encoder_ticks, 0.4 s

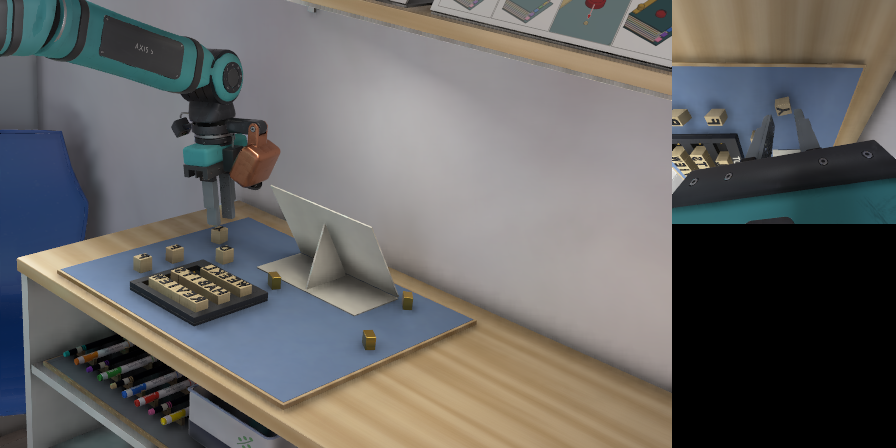R joints -8 11 100 -8 69 90, 748 68 837, 3 -13 -99, 98 20 0, 29. Camera -392 -1173 1490, 70 61 -36, 68 -73 7
1955,2171,3186,1952,2828,3066,29

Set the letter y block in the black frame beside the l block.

1955,2179,3202,1951,2805,3071,29
